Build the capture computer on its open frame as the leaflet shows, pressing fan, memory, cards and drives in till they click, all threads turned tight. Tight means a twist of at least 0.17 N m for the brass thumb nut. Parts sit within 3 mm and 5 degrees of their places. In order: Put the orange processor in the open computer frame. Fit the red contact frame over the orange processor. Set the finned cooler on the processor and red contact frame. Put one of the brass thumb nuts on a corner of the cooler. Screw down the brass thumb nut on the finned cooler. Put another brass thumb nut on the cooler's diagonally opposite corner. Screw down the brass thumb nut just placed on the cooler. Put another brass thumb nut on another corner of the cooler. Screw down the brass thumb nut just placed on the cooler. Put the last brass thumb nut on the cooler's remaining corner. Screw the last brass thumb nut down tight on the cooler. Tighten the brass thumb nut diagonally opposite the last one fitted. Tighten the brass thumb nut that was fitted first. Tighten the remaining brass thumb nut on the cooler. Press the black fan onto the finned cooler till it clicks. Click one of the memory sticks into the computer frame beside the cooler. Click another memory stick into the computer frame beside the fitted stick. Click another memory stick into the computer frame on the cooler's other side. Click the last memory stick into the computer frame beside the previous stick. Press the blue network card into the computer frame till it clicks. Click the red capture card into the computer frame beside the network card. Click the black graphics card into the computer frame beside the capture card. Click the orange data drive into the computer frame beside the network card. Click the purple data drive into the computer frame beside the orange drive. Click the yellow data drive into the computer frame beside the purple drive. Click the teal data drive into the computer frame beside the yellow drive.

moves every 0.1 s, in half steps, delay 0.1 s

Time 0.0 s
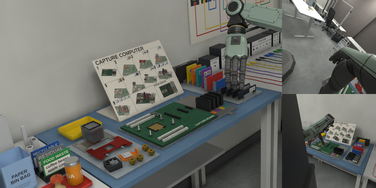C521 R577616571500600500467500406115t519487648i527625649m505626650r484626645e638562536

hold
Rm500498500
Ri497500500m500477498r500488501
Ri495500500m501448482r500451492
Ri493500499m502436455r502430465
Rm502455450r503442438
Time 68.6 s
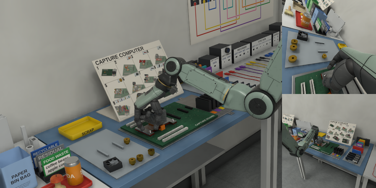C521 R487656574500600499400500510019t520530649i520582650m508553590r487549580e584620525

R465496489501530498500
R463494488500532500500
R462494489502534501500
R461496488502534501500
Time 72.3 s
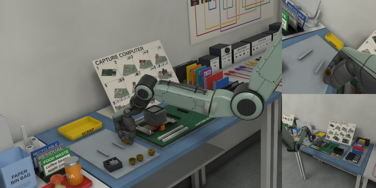C521 R465664567500600500428500570008t520537649i522574650m508552582r487549573e570616518

R500496500i501489497m500500496r500501497
R500476500
R502452501m500500497r500501497
R507434504m500501498
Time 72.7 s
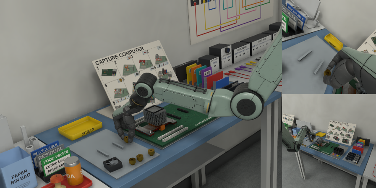C521 R465660567500600500428500570008t520536649i521574650m508552578r486550570e570616518

R519428511500502500500
R541436526500504500500m500501499r500501499
R562450538500506497500
R578458547498508499500
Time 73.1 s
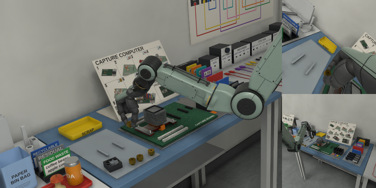C521 R471646571499600501430499571008t520536649i521574650m508554576r486551568e571616520

R584460549498510499500
R586458550498510499500
R584458552500508497500
R584460552501508498500
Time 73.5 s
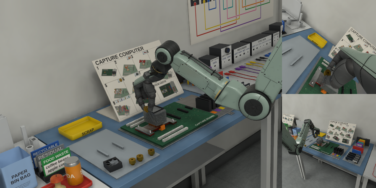C521 R490636581499600500435500576008t520536649i521574650m508554576r486552568e578619522

R584462549501510498500
R577476545500508497500
R565494541498506499500
R547528528498506499500
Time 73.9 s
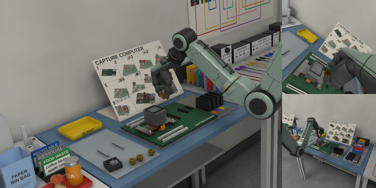C521 R507630592499600500440499580008t520536649i521574650m508554576r486552568e584620526

R530558517
R514580509501502498500
R503590503
R498576499
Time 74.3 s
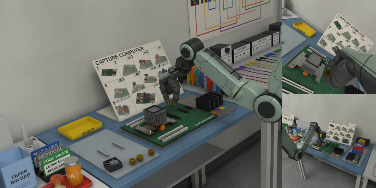C521 R513643595500600500442500581008t520536649i521574650m508554576r486552568e591623523

R498554499
R501528498
R501508498
hold
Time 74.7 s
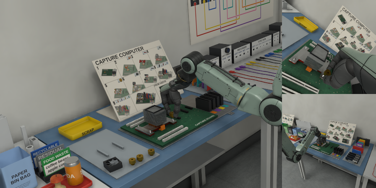C521 R513653595500600500442500581008t520536649i521574650m508554576r486552568e595625520

hold
R500506500
R500514500502500501500
R500516500
R500514500
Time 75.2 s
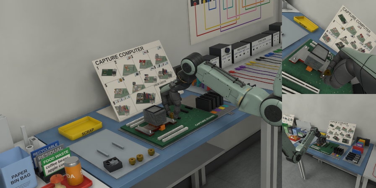C521 R512655595500600501442499581008t520536649i521574650m508554576r486552568e595625519

R500510500
hold
hold
hold
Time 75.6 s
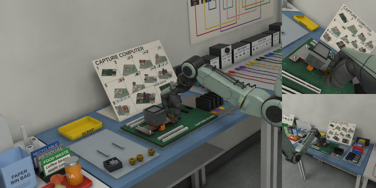C521 R512657595499600501442499581008t520536649i521574650m508554576r486552568e596625519

Rt501505499i501495499m500500501r500500501
Rt500496500i500504500m500500503r500499502
Rt498495500i502504500m500500504r500499503
Rt492497500i507502500r500499503
Rt487503500i513498500m500500503r500500503
Rt485508500i514493500
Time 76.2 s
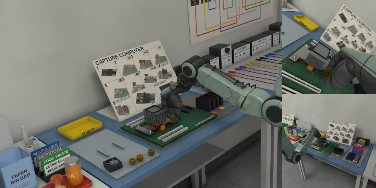C521 R512657595499600501442499581014t517532649i524578651m508554580r486550571e596625519

Rt490509500i509492500m500500502r500500502
Rt498509500i501491499
Rt506510499i495490497m500500501
Rt510511499i494489497m500500501r500500501
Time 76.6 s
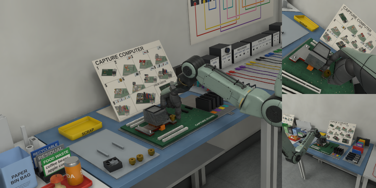C521 R512657595499600501442499581001t503541649i537569651m508554582r486550573e596625519

Rt510506500i495493498
Rm500500501
Rt510506499i495493497
R500500500t511506498i494493497
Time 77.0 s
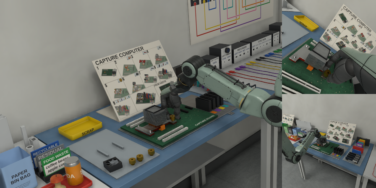C521 R512657595499600501442499581000t507543649i534568651m508554583r486550574e596625519

Rt512506497i493493496r500500501
Rt512508497i493492496
Rt512509497i494491497m500500501
Rt511511497i496490497
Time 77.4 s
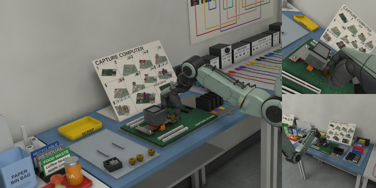C521 R512657595499600501442499581006t513538649i527572651m508554584r486550575e596625519

Rt509512497
Rt504499500i498501500
Rt503496500i499504500
Rt501496499i499505499
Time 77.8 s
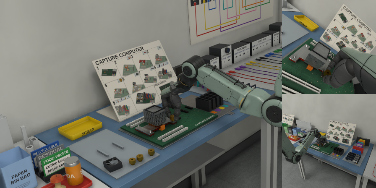C521 R513657595499600501442499581009t520536649i521574651m508553585r486550575e596625519

Rt496497499i504503499
Rt488501500i510499500
Rt484506500i515494500
Rt485509500i513492500
